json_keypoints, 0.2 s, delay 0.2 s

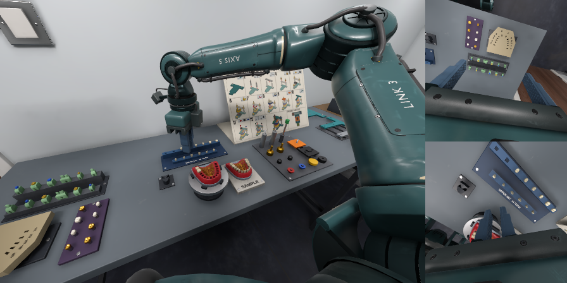R 450 -99 93, -1 0 -100, 80 -61 -1, 16. L 380 269 257, 0 0 -100, 0 100 0, 110. Base. Head -23 35. Camera 110 -34 346, 75 -32 -57, -39 -92 0
{"right": {"points": [450.7, -99.3, 212.8, 435.4, -88.0, 93.0, 464.2, -109.9, 92.7]}, "left": {"points": [379.7, 268.5, 377.2, 379.9, 333.5, 257.2, 380.0, 203.5, 257.2]}, "base": [0.0, 0.0, 0.000], "head": [-0.400, 0.611]}

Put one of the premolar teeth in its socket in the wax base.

{"right": {"points": [525.3, -95.9, 183.0, 507.2, -94.0, 63.0, 543.4, -96.1, 63.0]}, "left": {"points": [380.0, 268.4, 377.2, 380.2, 333.5, 257.2, 380.2, 203.5, 257.2]}}
